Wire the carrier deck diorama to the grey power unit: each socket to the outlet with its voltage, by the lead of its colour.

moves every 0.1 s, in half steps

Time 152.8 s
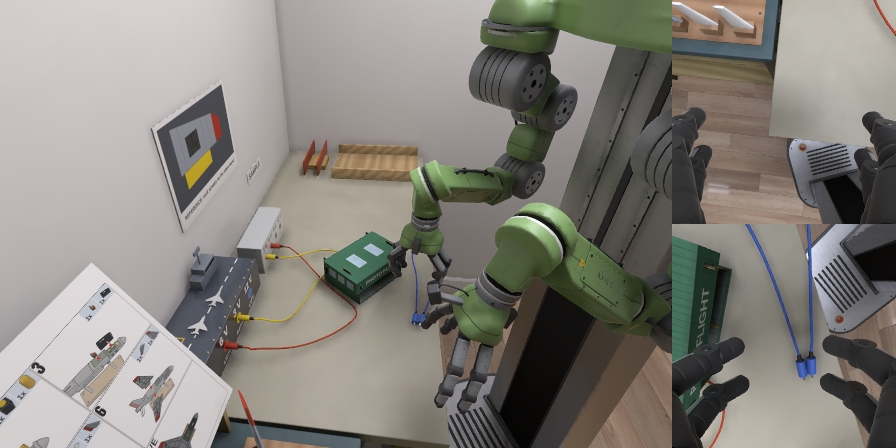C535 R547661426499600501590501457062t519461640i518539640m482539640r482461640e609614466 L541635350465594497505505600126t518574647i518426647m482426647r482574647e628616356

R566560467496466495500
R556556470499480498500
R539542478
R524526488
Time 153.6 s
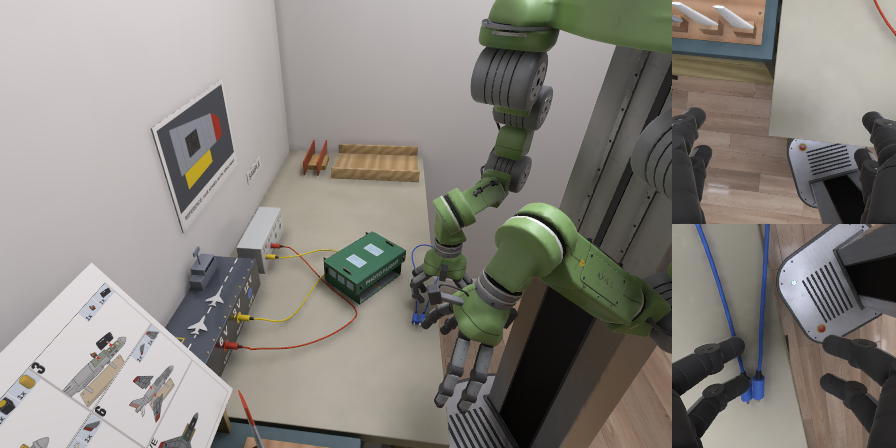C535 R559672421500600501595500469062t519461640i518539640m482539640r482461640e608617478 L541635350465594497505505600126t518574647i518426647m482426647r482574647e628616356

Re503510497
R500506503
R501516504
R501524504
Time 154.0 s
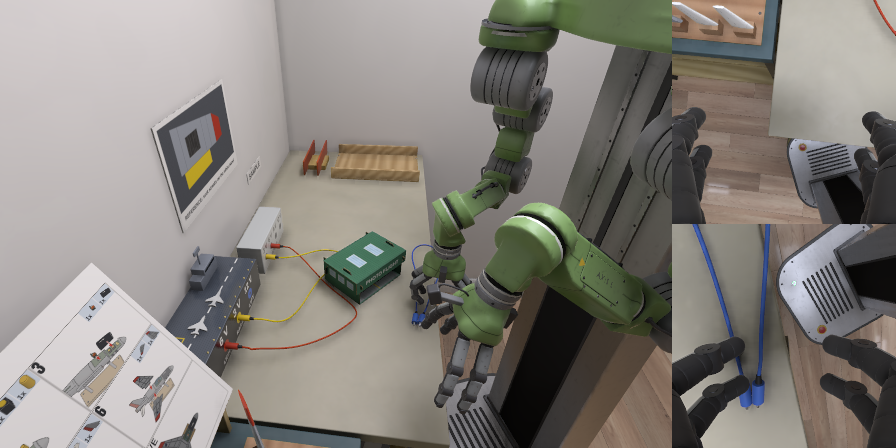C535 R559675421500600501595500469062t519461640i518539640m482539640r482461640e609618478 L541635350465594497505505600126t518574647i518426647m482426647r482574647e628616356

R500526503
R500524500
R498520501
R488510502
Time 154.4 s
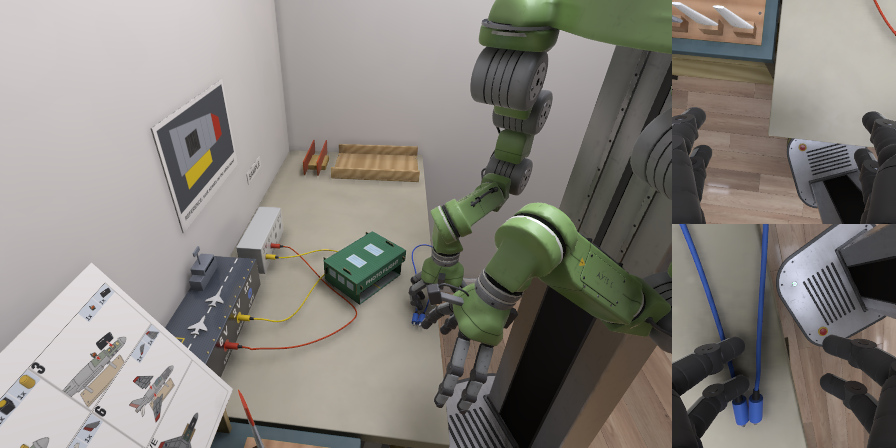C535 R558679422500600501595500469062t519461640i518539640m482539640r482461640e609619479 L541635350465594497505505600126t518574647i518426647m482426647r482574647e628616356

R477502503
R467500501
R462500500
R459500497
